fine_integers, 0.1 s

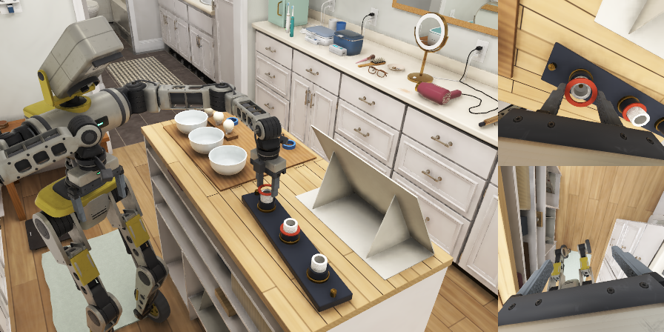R 359 -161 211, 0 0 -100, 0 -100 0, 110. L 566 271 100, 1 0 -100, 98 -22 1, 56. Base. Camera 1164 -606 881, -51 66 -55, 79 61 0
35938,-16135,21084,-31410,12,-9,11000,56576,27101,10019,24510,19613,83,5614,0,0,0

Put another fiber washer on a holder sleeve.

35950,-16131,21085,-31410,13,-8,11000,56578,27017,8822,24517,19611,83,4556,-1,-2,-5
